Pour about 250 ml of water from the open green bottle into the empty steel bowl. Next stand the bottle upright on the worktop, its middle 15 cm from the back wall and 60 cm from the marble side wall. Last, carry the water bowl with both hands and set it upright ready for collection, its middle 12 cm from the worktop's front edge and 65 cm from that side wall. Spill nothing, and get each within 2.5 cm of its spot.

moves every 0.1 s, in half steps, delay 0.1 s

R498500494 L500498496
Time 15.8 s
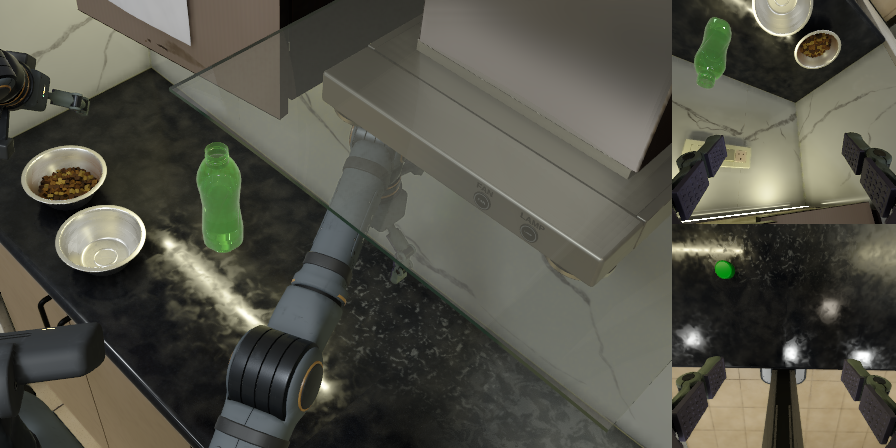C548 R525741452500600500571500430106e495709380 L403717502505576565401497512106e337715434

L500498498500498498500
L498502504498494494500
L498512514496484484500
L496524528490470474500
L496538542486456462500
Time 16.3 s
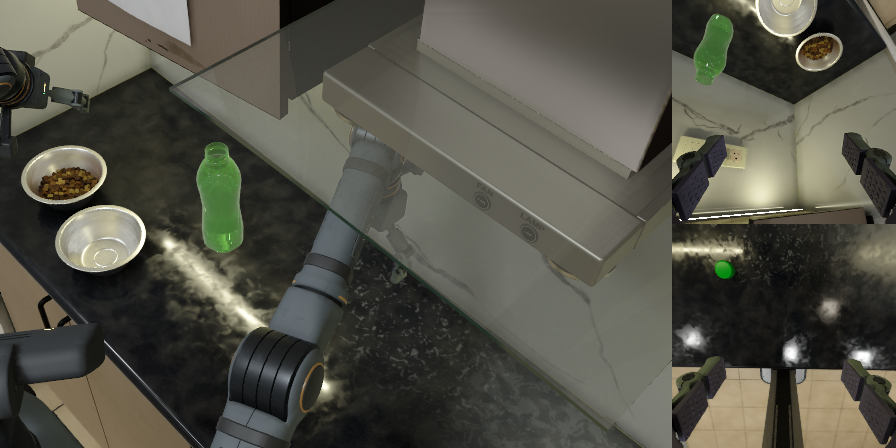C548 R525741452500600500571500430106e496710380 L403719504506577563400505503106e338718437

L494556554480442454500
L494574562476430448500
L494596568470418444500
L490616566466408444500e536576550
Re498496498 L490638560462398446500e540590548
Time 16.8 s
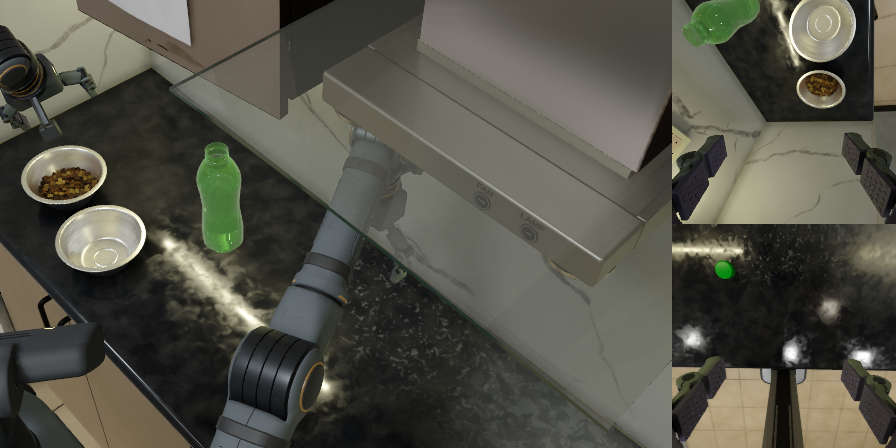C548 R525741452500600500571500430106e496710380 L401737519508586550422537449106e343731448

Re498494498 L490656550458392452500e544598542
L490672538456390460500e546598534
L490678522456390468500
L492678506458394478500
L494670492460402486500
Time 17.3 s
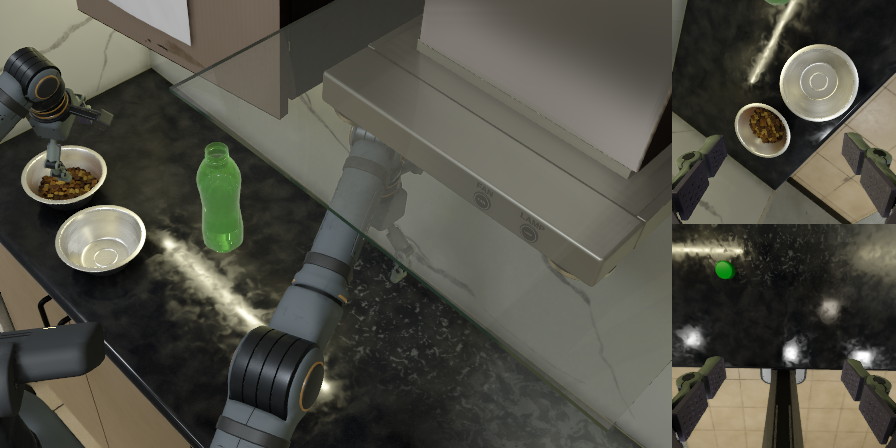C548 R525741452500600500571500430106e496710380 L400770528506596527491527404106e351748454

L496654480464412492500
L498634472468426498500
L498606470474442502500
L498574474482458502500
L498542482490476502500
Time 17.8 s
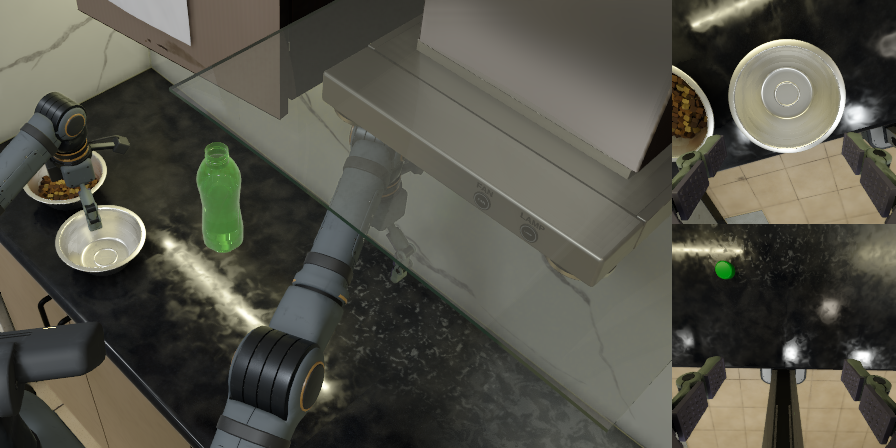C548 R525741452500600500571500430106e496710380 L399803524501600502551501414106e360767455

hold
hold
hold
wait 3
L498494494
L498494492
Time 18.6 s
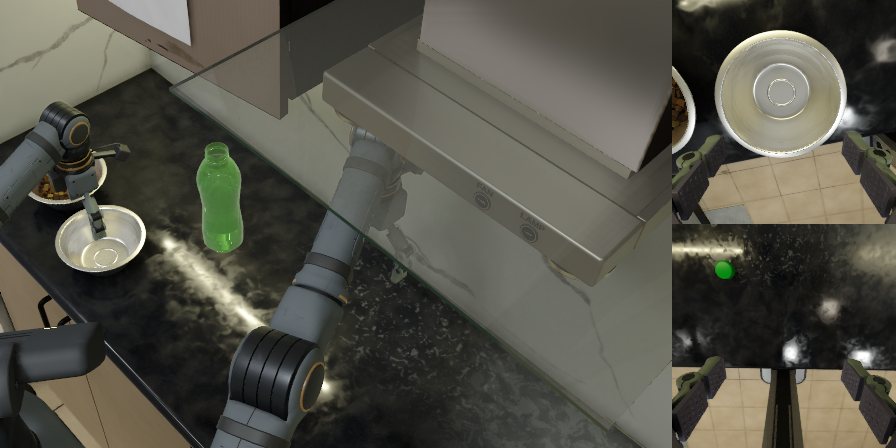C548 R525741452500600500571500430106e496710380 L399805523500600500555500416106e360767454

hold
hold
hold
R498504492502498502494 L500498496500498500460
R498510494502498504488 L500502496500498500460
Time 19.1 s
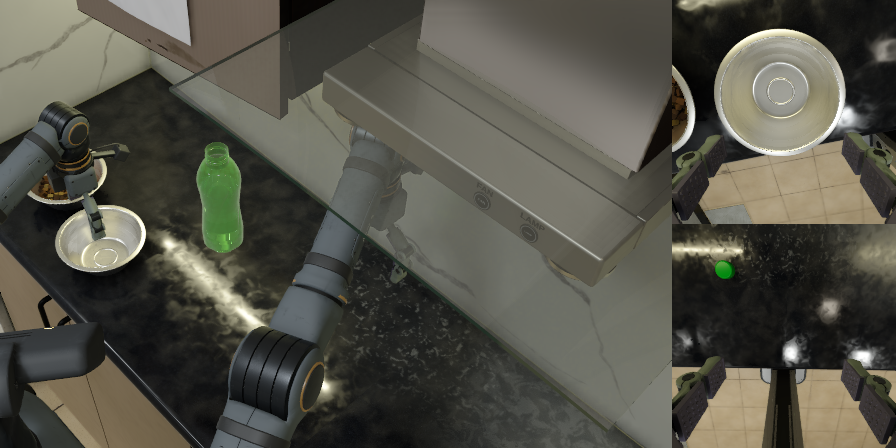C548 R525741452500600500571500430106e496710380 L399805523500600500555500416106e359767454

R498518496502496508500 L500506496500500500460
R496526500504494514485 L500510498500500500460
R496538502504490518500 L500514500500500500460
R496546502506488522491 L500518500502500500460
R494554502508486526500 L500520498502500500460
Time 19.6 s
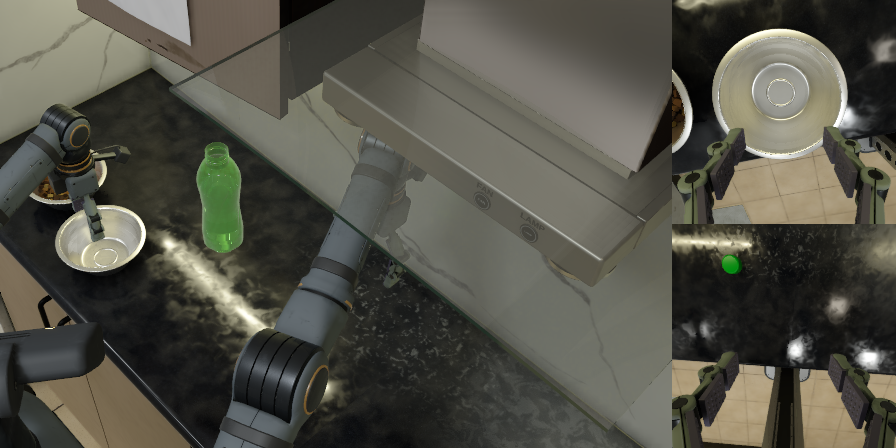C548 R525745453492600501574507433087e497711380 L399807523500600499555499417069e360768454

R492560502510486530492 L502524498502500500460
R490562502510486530500 L508532498500500500467
R492562502510486530492 L516546498
R490560502512488530500 L530556496
R492560500512488532491 L540562490
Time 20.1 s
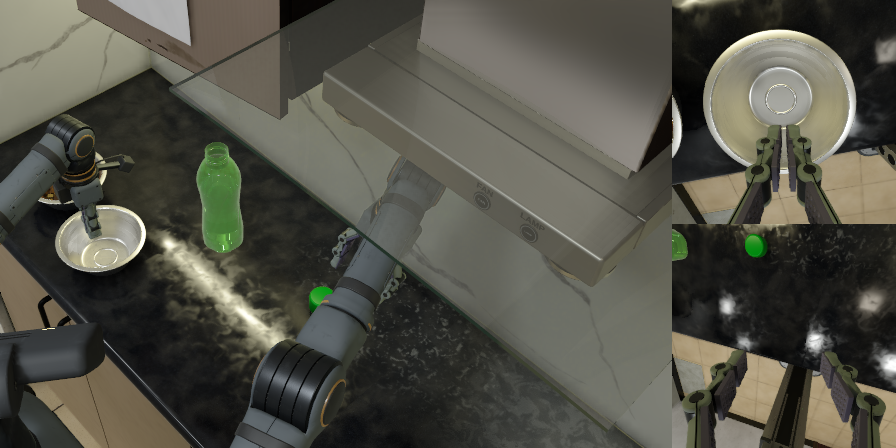C548 R523760455469595506577529443067e504720380 L401815524500600500555500417004e363774453

R490558498514490532500 L554554480
R490558496516492532490 L564540470502502500500
R490556496516494530500 L578522460504504496500
R490554494518494530490 L584508450504506494500
R490554494518496530500 L588500444506510490500
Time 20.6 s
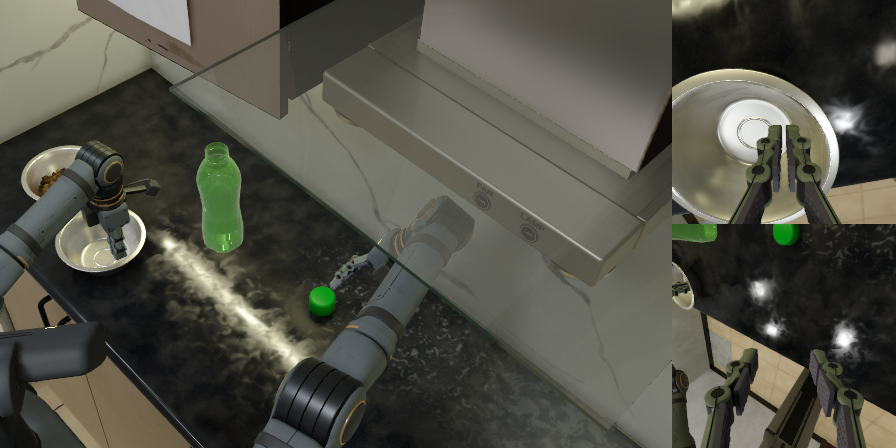C548 R522773457447584513571552452051e509727379 L415825519501600501554500416003e371783450

R492554494518496530490 L590500442506512488500
R494554494518498530500 L592500442506514486500
R496550494520500530494 L594498442506516486500
R496550492520502530500 L594498444506516486500
R498550490522504528500 L592498442506516486500
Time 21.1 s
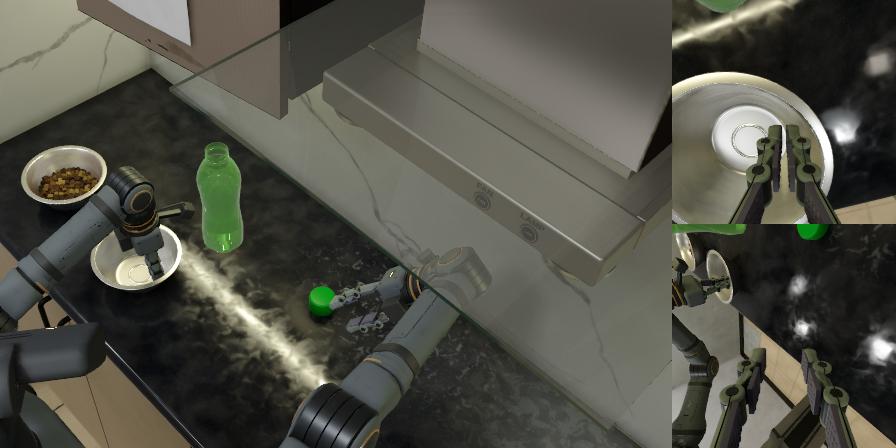C548 R521784457430568521559571462034e513738378 L433825508509599505547500411003e375790447

R498550488522506528500 L592498442506516484500
R500548486522508526500 L592498442506516484500
R502548484520510526500 L592498444506516484500
R506548484522512524500 L594498444504516484500
R510550484522514524500 L594498444504516484500
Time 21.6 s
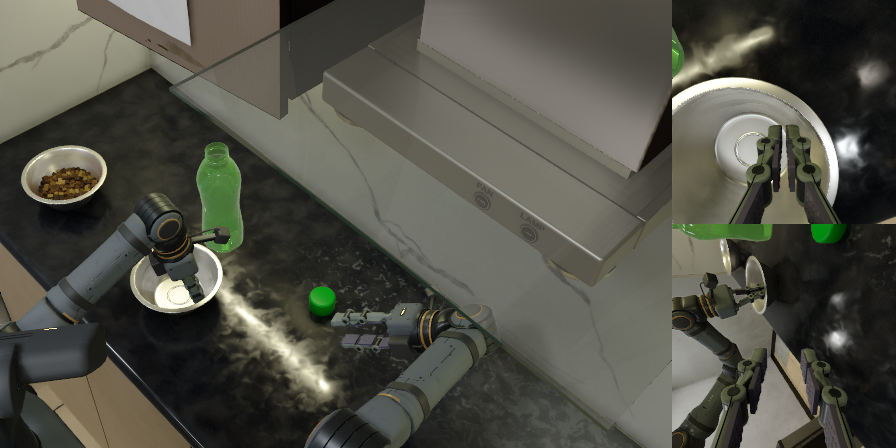C548 R521795456419548534540587473034e517747375 L454825496521598508535500406003e386799439

R512548482522516524500 L594498444504516484500
R514550478520518522500 L592500444506516484500
R516548476520520522500 L592498444504518484500
R516546476518520520500 L592498442504518484500
R514540478518518516500 L594498444504516484500
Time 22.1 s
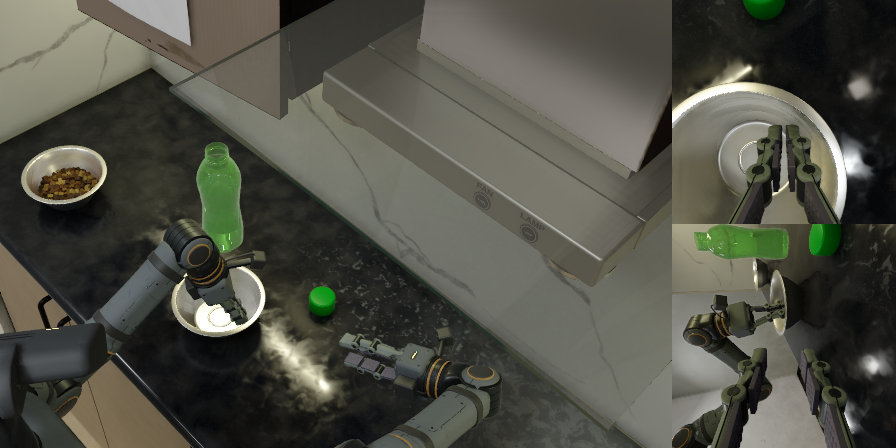C548 R525808452418524552519597485034e521761368 L476826483534594508522500402004e405807427

R512534480514516512500 L594498444504516482500
R510526480512514510500 L592498446502516482500
R506518484508510508500 L584498448502514484500
R502512488506506506500 L572498456502512486500
R498504492 L554494466502510490500
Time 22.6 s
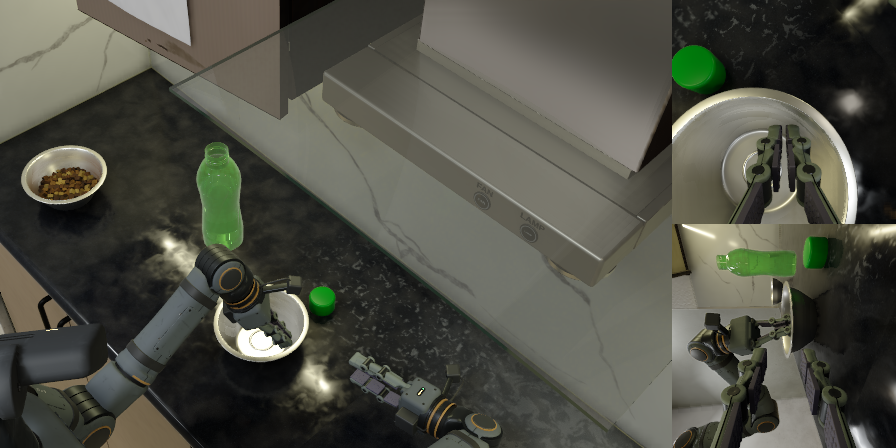C548 R528815449422512562509599493034e521769364 L497826471546589505510500401003e419808415

L532486480500508492500
R496496496500502500500 L508470494
L488452504
L474438512
L472434514
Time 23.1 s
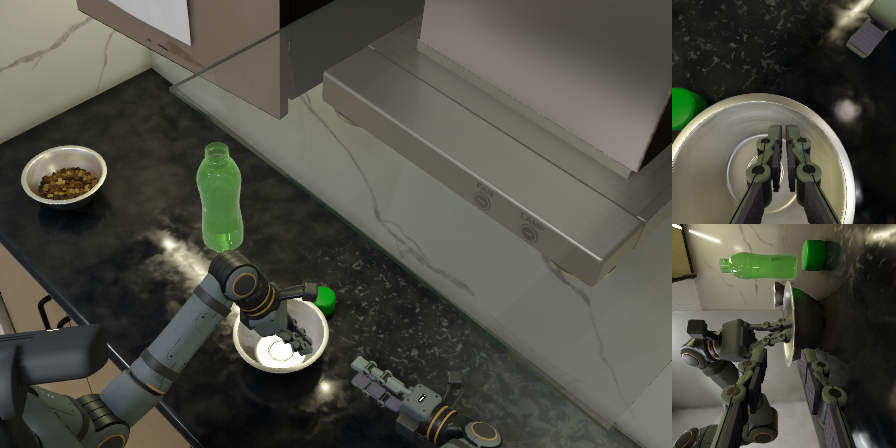C548 R529816449423510563508599494034e521769364 L501820469550587503506500400004e421807416

L476444512
L484458508
L490476504
hold
hold
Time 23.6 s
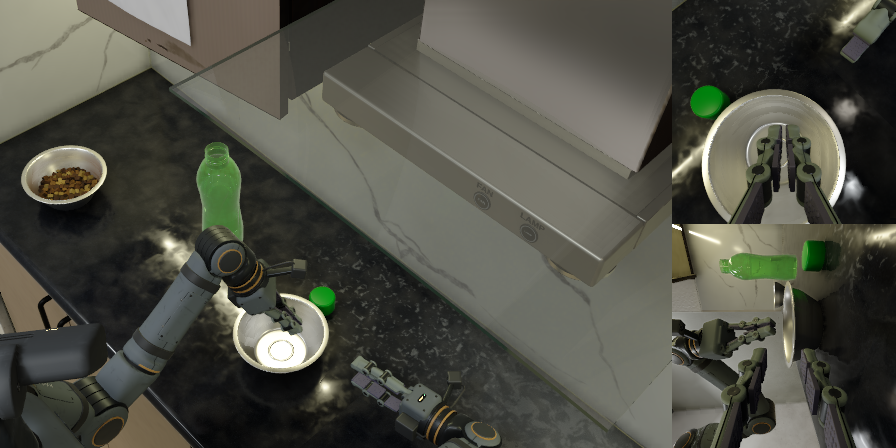C548 R529816449423510563508599493034e521769364 L497811471550587503506500400004e420805421

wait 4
L498500500
hold
hold
L498498500
hold
hold
hold
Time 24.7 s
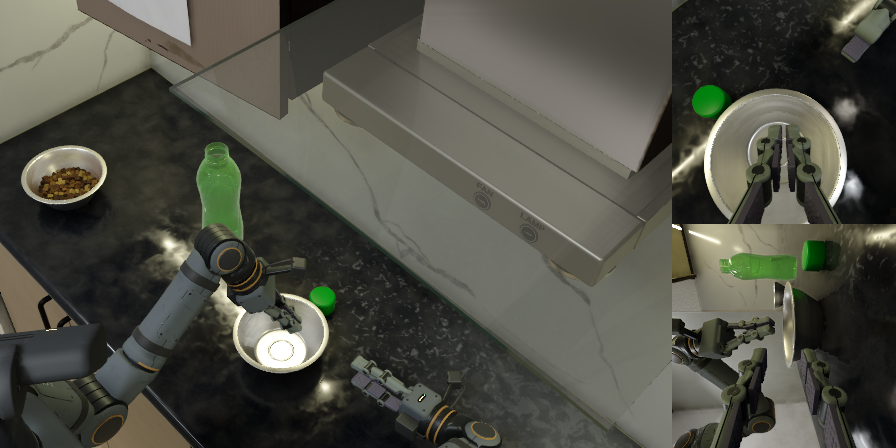C548 R529816449423510563508599493034e521769364 L497811471550587503506500400004e420805421

L492496504502496498517
L486496510504492496533
L474494524506484492500
L464492534508478488540
L454488546510470484540
L446486554512466482540
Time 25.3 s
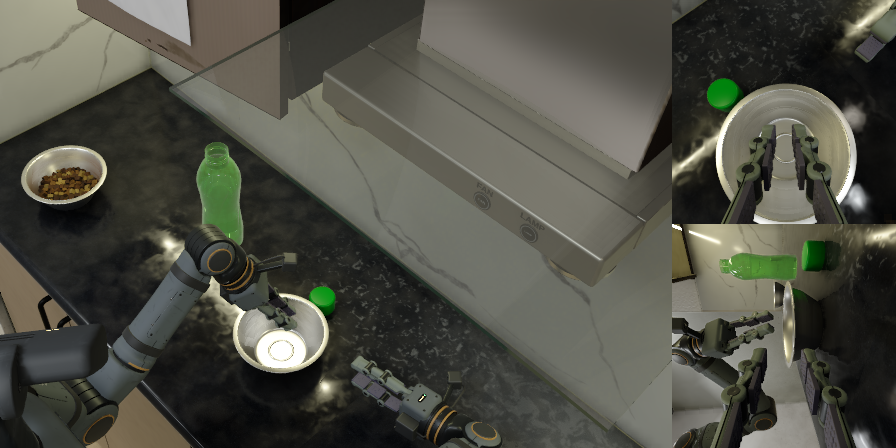C548 R529816449423510563508599494034e521769364 L493810476553584511516503401029e411807423

L442484558512462482533
L440484560514462482533
L442484558514462482500
L442486558514462480518
L442486558514462480500
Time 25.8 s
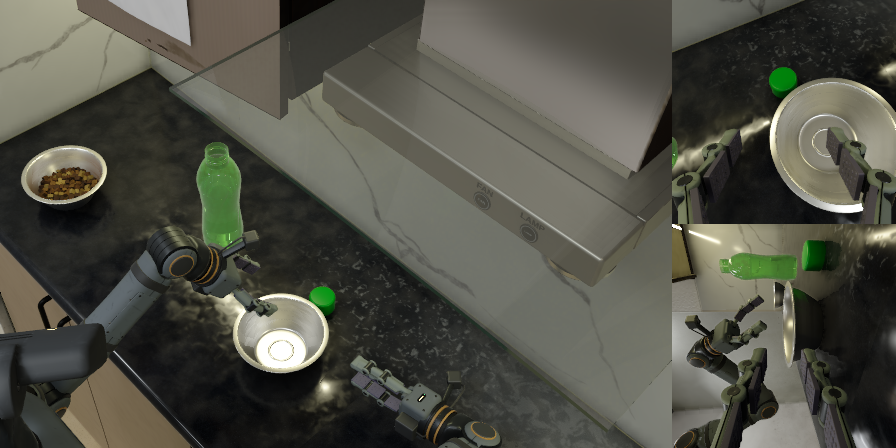C548 R528816449423510563508599493034e521769364 L481807488558575533541508409083e393807427

L440484558514460480518
L440484558514462482500
R496496494 L440484558514462482500
L442484558514462482500
L440484558516462480500
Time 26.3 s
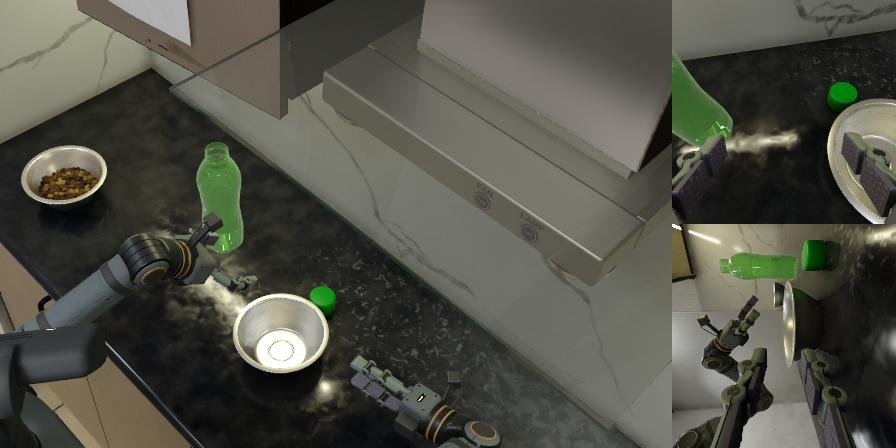C548 R528816449423510563508599494034e521768364 L467804503554561558569507428106e370800432

L440484558516462480500
L440484556514462482500
L444484550512464484500
L452486544512468486500
L464490532510476488500
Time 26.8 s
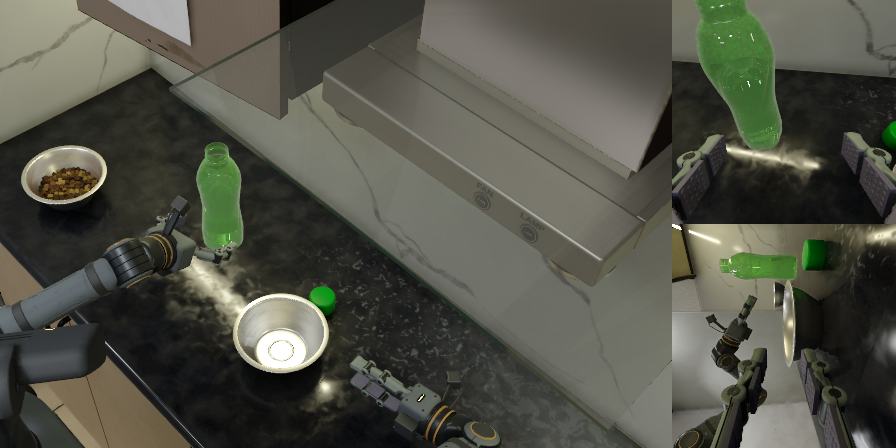C548 R528816448423510563508599493034e521768364 L456801514544548576586503449106e361794434

L474492522506484492500
L484494510504490496500
hold
hold
L500498496500500500500
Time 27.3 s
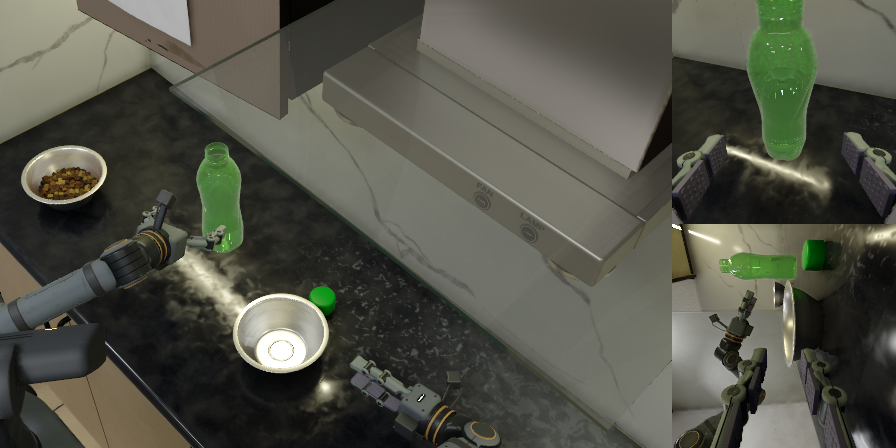C548 R528816449423510563508599493034e521768364 L450800520536542583592500460106e360793434

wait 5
L500496496
hold
hold
L502500504
L504506514
L512514530
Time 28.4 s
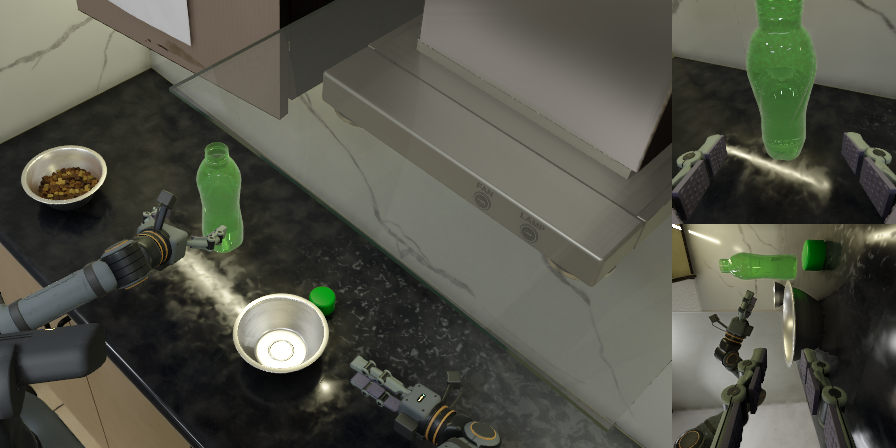C548 R528816448423510563508599493034e521768364 L451800520537542583592500460106e361795433

L518520544
L526528556
L530532564
L530532564
L528528560
